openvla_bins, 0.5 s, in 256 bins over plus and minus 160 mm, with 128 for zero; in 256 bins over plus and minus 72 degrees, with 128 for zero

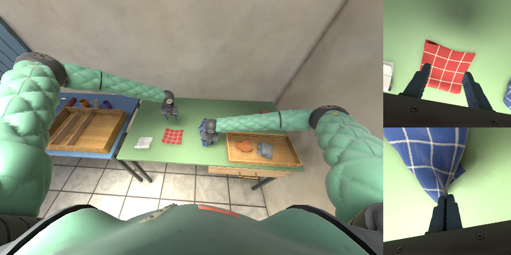R 120 117 933, 0 60 80, 99 11 -9, 2. L -151 -60 954, 0 61 79, 100 4 -3, 55. Base. Head 0 52. Camera 1666, 0 -61 -79

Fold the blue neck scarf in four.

128 157 120 127 123 122 0 128 128 128 128 128 128 127 128 128 128 128 128
